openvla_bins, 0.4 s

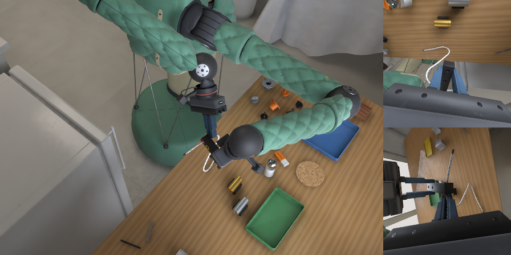R 62 19 1255, 14 94 32, -68 -14 72, 3. L 88 89 1227, -24 25 94, -78 53 -34, 23. Camera 2092, 0 -54 -84

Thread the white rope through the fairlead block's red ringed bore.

109 180 157 128 153 167 0 95 182 154 123 155 165 0
